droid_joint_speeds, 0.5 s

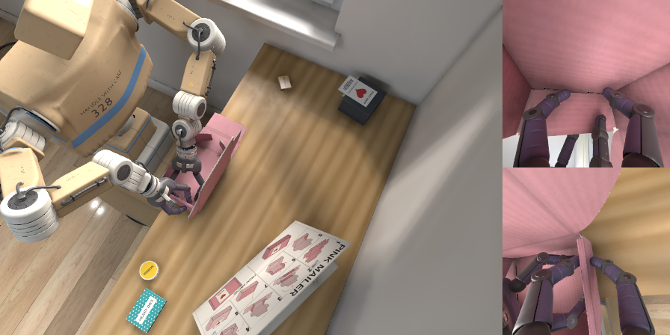R joints 124 31 -121 124 -56 -14 -75, 447 -192 54, 48 14 -87, -20 -94 -26, 10, tips 0 -14 145, 0 13 146. L joints 99 -6 -109 83 -31 -6 19, 424 -161 18, 23 -64 -73, 94 33 0, 50, tips 0 34 146, 0 -33 146. Torso joints 416. Base. Camera 755 -367 1152, -15 32 -93, 89 45 1

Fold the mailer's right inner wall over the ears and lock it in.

[0.08, -0.03, 0.22, -0.49, -0.27, 0.99, 0.80, 0.62, 0.000, -0.036, 0.001, 0.000, 0.041, 0.001, 0.00, 0.00, 0.00, -0.01, 0.00, 0.00, 0.00, 0.60, 0.000, 0.000, 0.000, 0.000, -0.002, 0.001, 0.000, 0.000, 0.000, 0.000]
